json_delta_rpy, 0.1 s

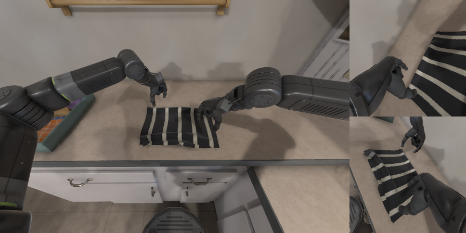R 402 -124 98, -5 4 -100, 83 56 -2, 43, tips 15 7 125, 15 87 126, 7 43 75, -10 40 66, -21 39 60. L 562 76 97, 0 1 -100, -84 54 1, 43, tips 15 -7 124, 15 -87 125, 7 -44 74, -10 -40 66, -21 -39 60. Base. Head 0 42. Camera 92 -1 434, 72 0 -69, 0 -100 0

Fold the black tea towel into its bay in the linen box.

{"right": {"position": {"x": 1.1, "y": 5.4, "z": -1.5}, "rotation": {"roll": -0.1, "pitch": -0.4, "yaw": 3.0}}, "left": {"position": {"x": 3.3, "y": -5.6, "z": -1.3}, "rotation": {"roll": 0.5, "pitch": -0.5, "yaw": -3.0}}}
